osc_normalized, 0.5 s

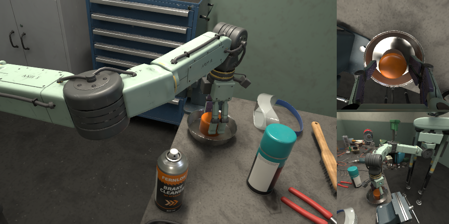R 781 -203 53, 0 0 -100, -35 -94 0, 80. Camera 340 -662 522, 43 68 -59, 87 -49 7

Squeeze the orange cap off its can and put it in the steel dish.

[-0.203, 0.072, 0.571, -0.142, -0.396, 0.003, -0.54]
